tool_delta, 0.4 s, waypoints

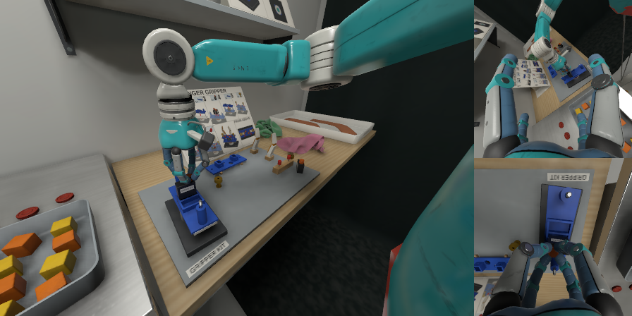R -105 194 286, -1 100 1, -100 -1 5, 10, tips 0 -11 122, 11 0 123, 0 12 123, -12 0 122. L -298 -85 101, 66 46 60, 67 0 -74, 126, tips 0 73 123, 73 0 123, 0 -73 123, -73 0 123. Base. Head -42 28. Camera 1181, 0 47 88, 100 0 0

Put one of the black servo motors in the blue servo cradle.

R499499501500500500490t500520487i470503477m501469478r529503479 L500499500 B500500500
